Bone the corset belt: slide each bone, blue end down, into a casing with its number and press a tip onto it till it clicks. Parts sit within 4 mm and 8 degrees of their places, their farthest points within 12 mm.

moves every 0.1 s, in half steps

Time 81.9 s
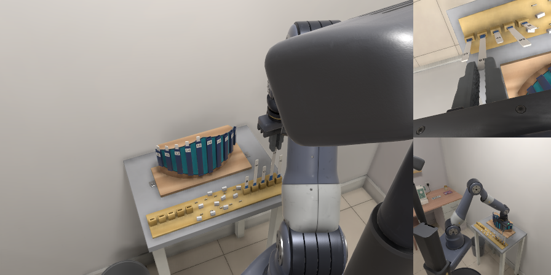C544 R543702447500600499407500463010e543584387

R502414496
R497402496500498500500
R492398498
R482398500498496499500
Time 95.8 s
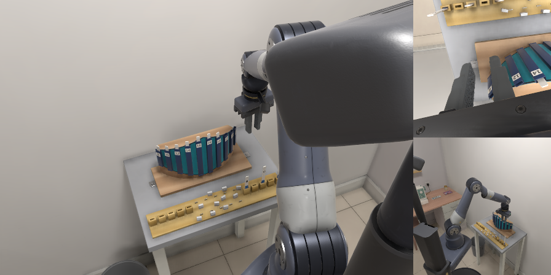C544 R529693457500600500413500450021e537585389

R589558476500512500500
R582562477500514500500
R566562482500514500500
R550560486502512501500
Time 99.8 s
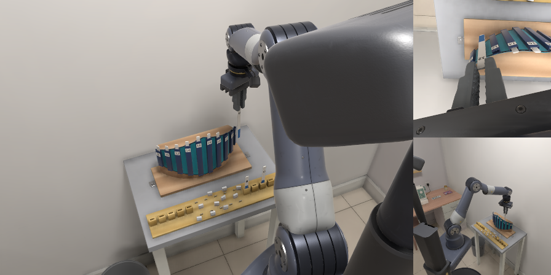C544 R514676467499600501426500433010e532585389

R436472528502478501500
R457486518502478501500
R477498509502484501500
R492500503502492501500
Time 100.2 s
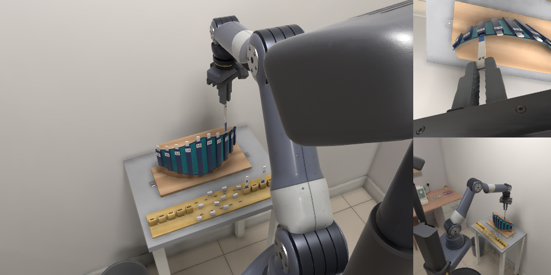C544 R505673470498600502435500424010e528588392

hold
hold
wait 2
R503498499
hold
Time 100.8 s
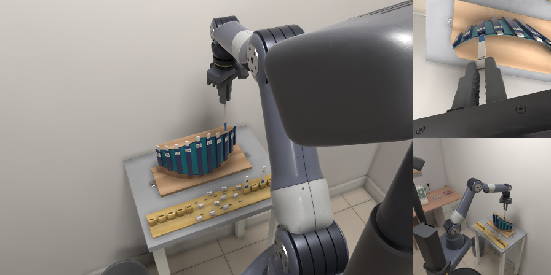C544 R505673470498600502436500423010e528588392

hold
hold
R501504498
R501510498498500499500
R501514498
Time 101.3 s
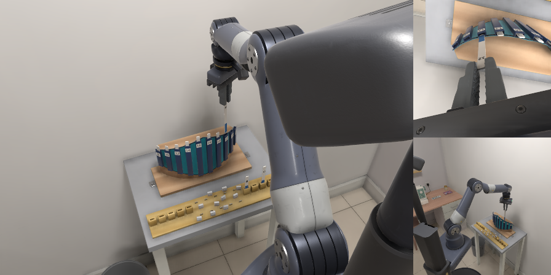C544 R505675470499600501436500423010e528589392

R501518498
R502520496
R502522496
R501534498
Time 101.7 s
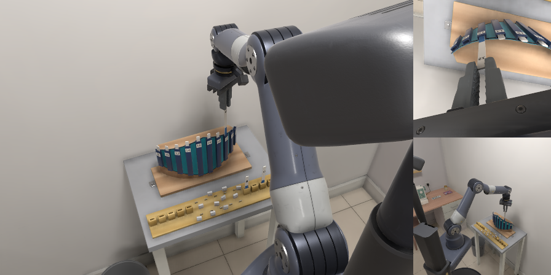C544 R505679470499600501436500423010e527590393

R501548498
R501558498
R501562498
R501562498
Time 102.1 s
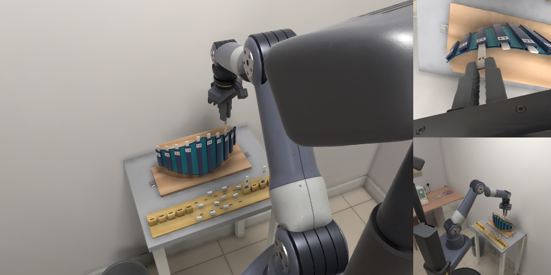C544 R505692470499600501436500423010e526593397

R501562498
R501558498
R499554497
R501540498
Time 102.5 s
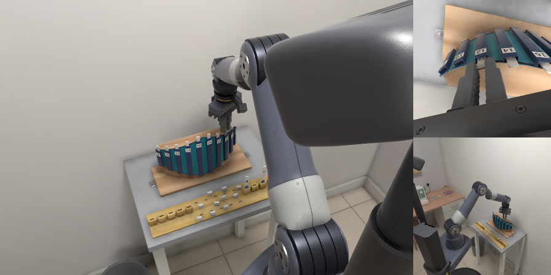C544 R505704470499600501436500423010e525597402

R500526500
hold
R501510498
hold
hold
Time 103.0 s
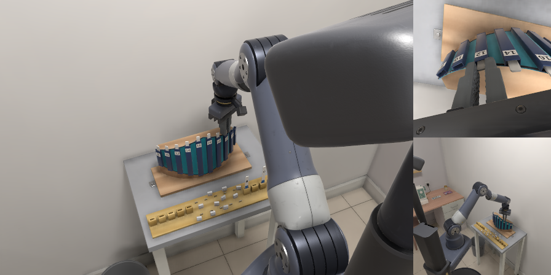C544 R505706470499600501436500423010e525599403

R501500498500500500511
R501496498
R501494498
hold
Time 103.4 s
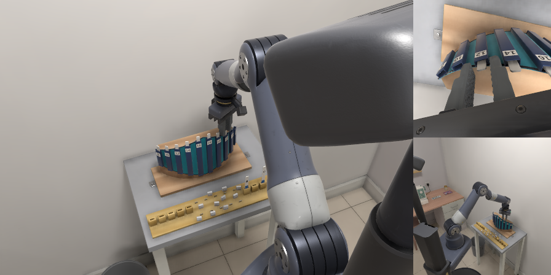C544 R505705470499600501436500423021e525598402

hold
R501496498
R501486498
R504472497
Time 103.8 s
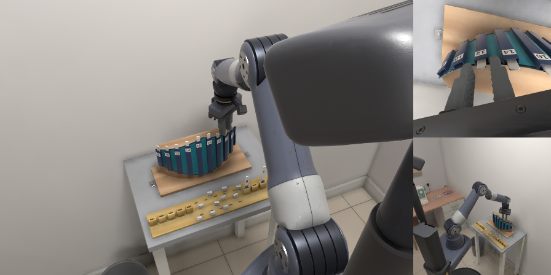C544 R505703470499600501436500423021e525598402

R515452488500506500500
R533444472500514500500
R554468454500522500500
R571506442498526499500
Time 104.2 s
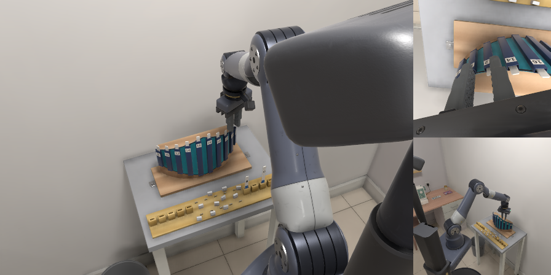C544 R514696463499600501427500432021e529590395

R575534438498526499500
R573548439498526499500
R569560441498528499500
R561564448500528500500
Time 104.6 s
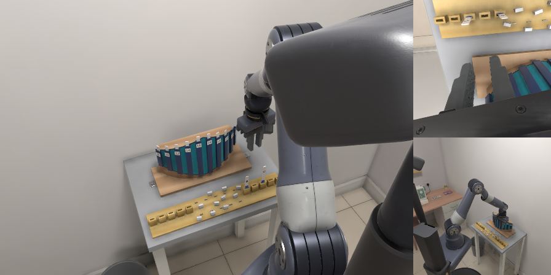C544 R529707450499600500415500448021e536587392

R550562456500528500500
R538556466498526499500
R521544482498518499500
R507534495501510498500
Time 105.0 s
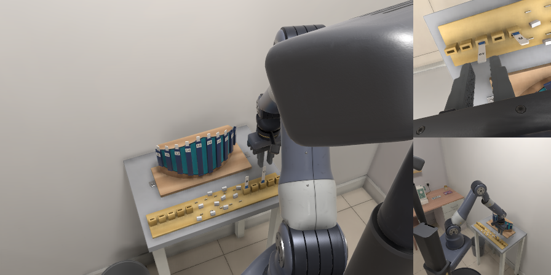C544 R536719445499600500407499463021e539590396

R501526498
R501520498
R501510498
hold
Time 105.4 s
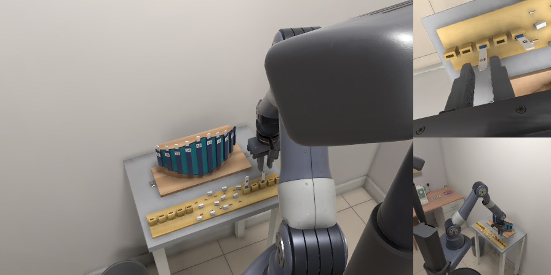C544 R536722445500600501407500464021e539592399

hold
hold
R500500500
R500500500500500500479
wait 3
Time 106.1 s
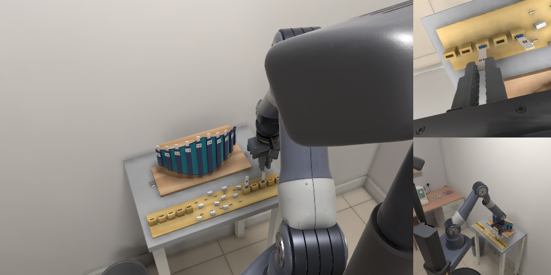C544 R536722445500600500407500464011e539593399

hold
hold
R501488498
R501470498
R500454500
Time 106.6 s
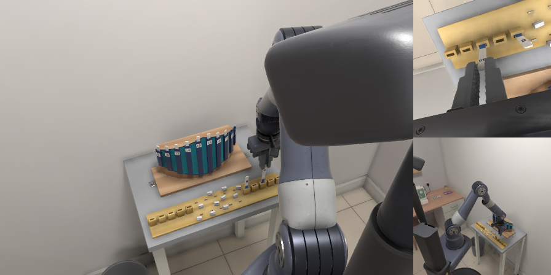C544 R536720445500600500407500464010e539591397

R501440503
R492432516498490499500
R474424536498476499500
R458422555498466499500
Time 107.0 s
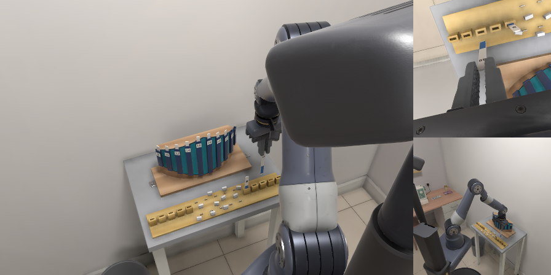C544 R534705449500600500410500456010e538586390

R448424565500462500500
R445434571500464500500
R442440571500464500500
R441444573500464500500
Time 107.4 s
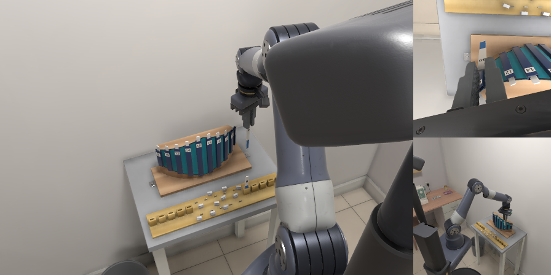C544 R522690464501600499426500433010e533588392

R443452570500464500500
R454466557500464500500
R468482540500464500500
R484494521500472500500
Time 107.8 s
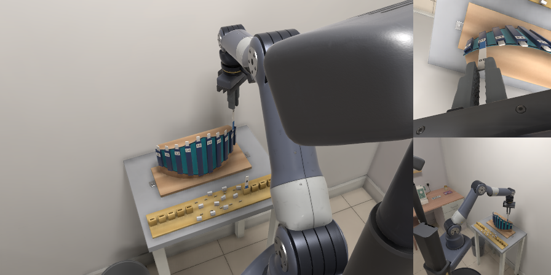C544 R511682476502600499447500415010e529594399

R495498506500486500500
hold
R501498498
hold
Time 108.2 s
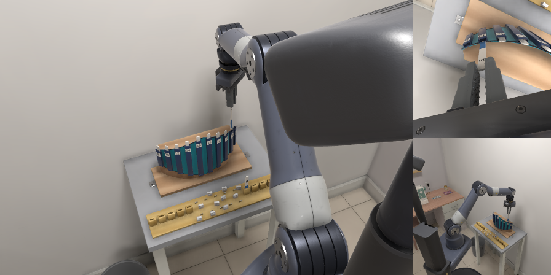C544 R511682477502600499453500412010e528595400

R501502498
R501506498
R501510498
R501516498
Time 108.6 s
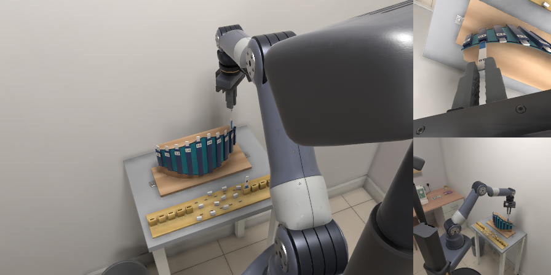C544 R511684477502600499452500412010e528596401

R501520498
R501522498
R501530498
R501544498
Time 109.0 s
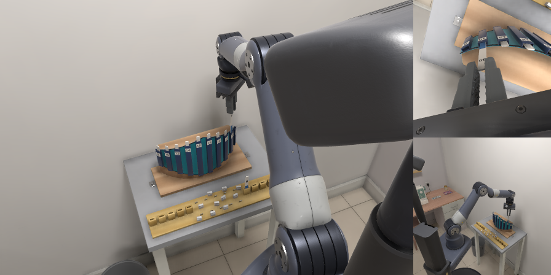C544 R511690477502600499452500412010e528597402

R501556498
R499562497
R499562497
R501560498
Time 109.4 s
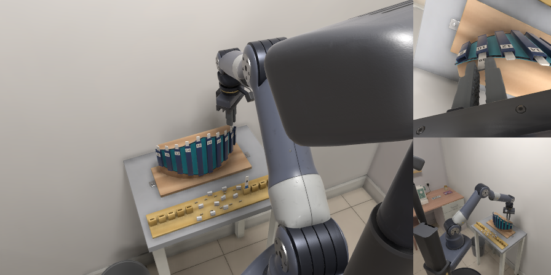C544 R510703477502600499452500412010e527602406

R501550498
R501534498
R501518498
R501508498
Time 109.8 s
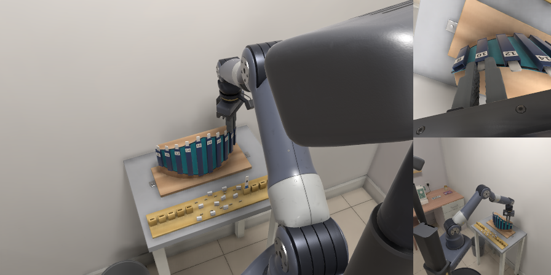C544 R510709477502600499452500412010e526605408

hold
hold
R501502498500500500511
R501496498
hold
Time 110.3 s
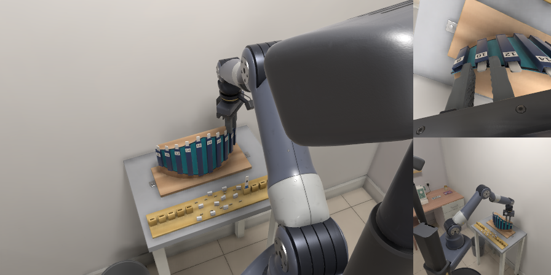C544 R510709477502600499452500412021e526605408

hold
hold
R501496498
R501488498
R502474496500502500500
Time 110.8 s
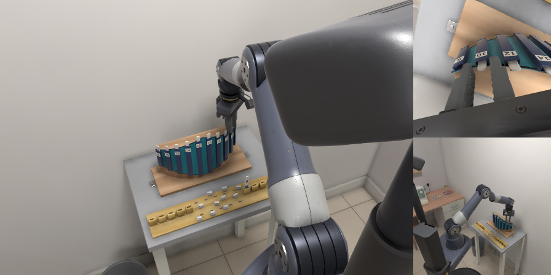C544 R510708477502600499452500412021e526604408

R505448487500508500500
R509428473500516500500
R517444446500524500500
R522478423500530500500
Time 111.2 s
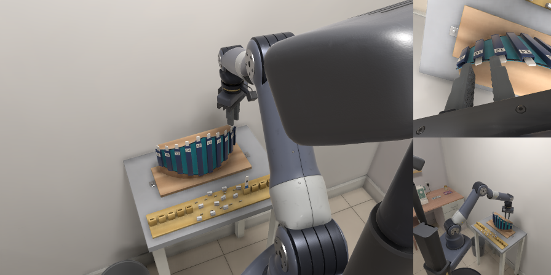C544 R512696471502600499443500418021e528595400

R525512414500532500500
R526536412500532500500
R525554418500532500500
R523562426502532501500
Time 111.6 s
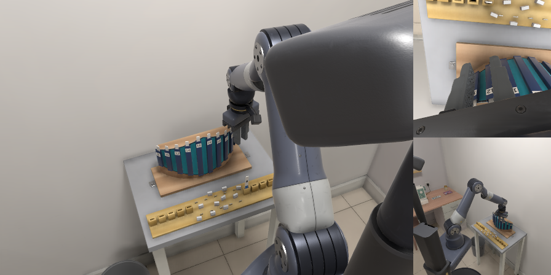C544 R518703453501600499425501434021e531588392

R521570434501532503500
R517574441499532502500
R511570456500532500500
R507558474500530500500
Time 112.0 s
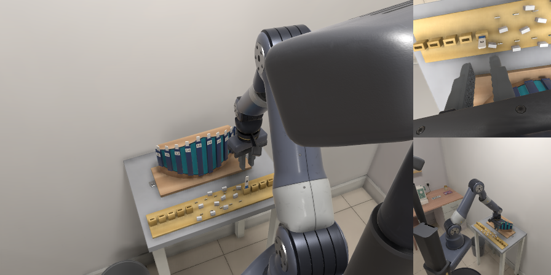C544 R521718441500600500411500454021e531590394

R505544487500520500500
R503532495500510500500
R500522500
R500518500
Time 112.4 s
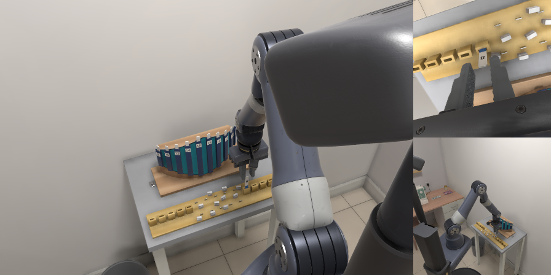C544 R522726439500600500407500464021e530594399

R500510500
hold
hold
R501498498500500500479
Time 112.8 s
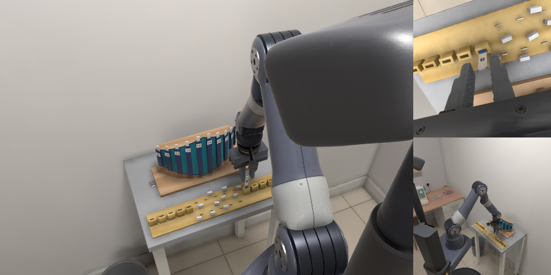C544 R522728439500600500407500464021e530595400

hold
hold
R500500500
R500498500
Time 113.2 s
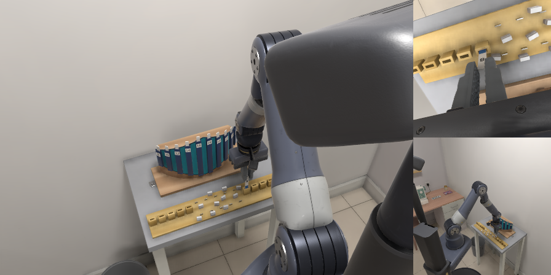C544 R522728439500600500407500464010e530595400

R500484500
R501468498
R502454496
R504446502500498500500
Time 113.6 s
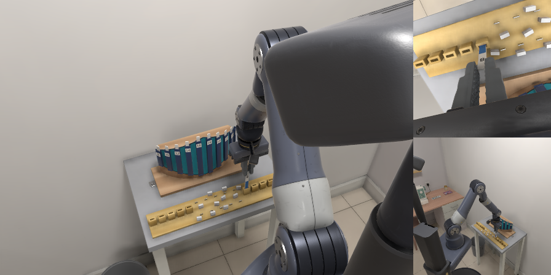C544 R522720439500600500407500463010e531591396

R501438519500488500500
R499436540500476500500
R495442554498468499500
R493448562498466499500
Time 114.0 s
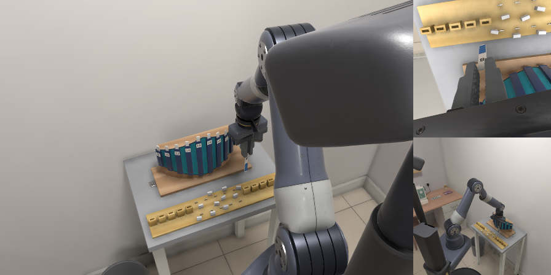C544 R521707449501600499415500447010e532587391

R491454565500466500500
R489456569500466500500
R486460570500466500500
R485462571500464500500
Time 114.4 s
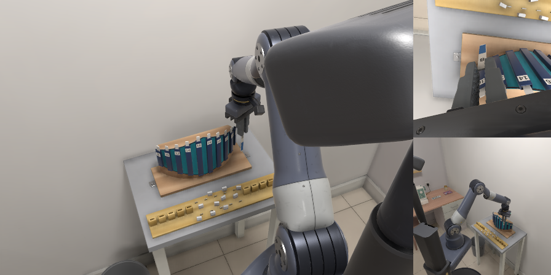C544 R518698464501600499432500427010e532590395

R485464571500466500500
R486466574500466500500
R485472571501466498500
R487478568501466498500
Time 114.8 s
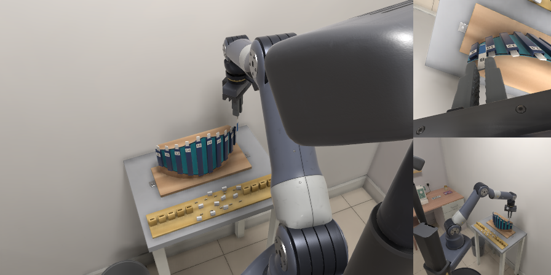C544 R515691480502600499454500411010e530598403

R490492549500466500500
R494502529500468500500
R498502512502480501500
hold
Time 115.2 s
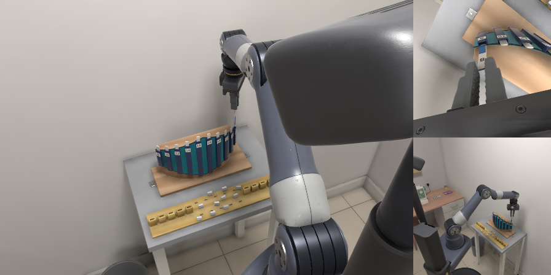C544 R514691486502600499471500404010e529604408

R501498498
R501500498500500500500
hold
R501502498
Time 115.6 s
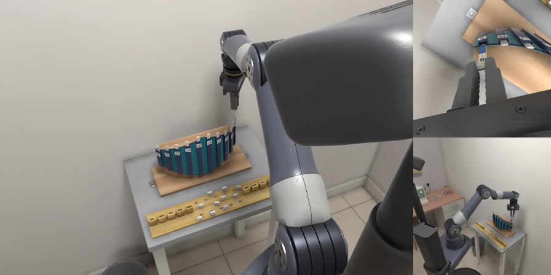C544 R514692486502600499471500404010e529604408

R500508496
R500512496500498500500
R501514498
R501516498
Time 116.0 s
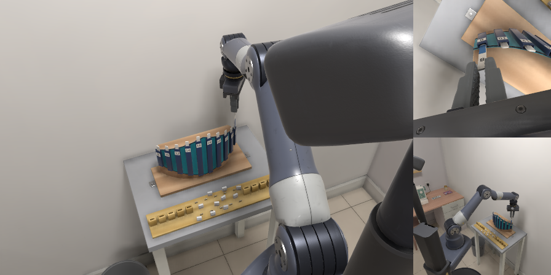C544 R514695486502600499472500404010e529605409

R501518498
R501526498
R501536498
R501546498
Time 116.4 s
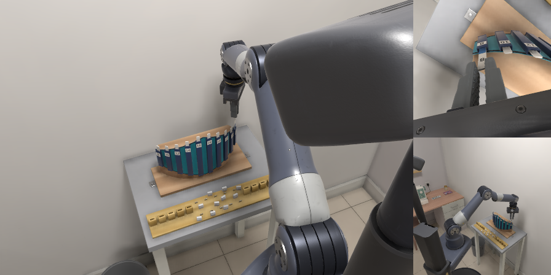C544 R514701486502600499472500404010e528607410

R501552498
R501552498
R501544498
R501532498
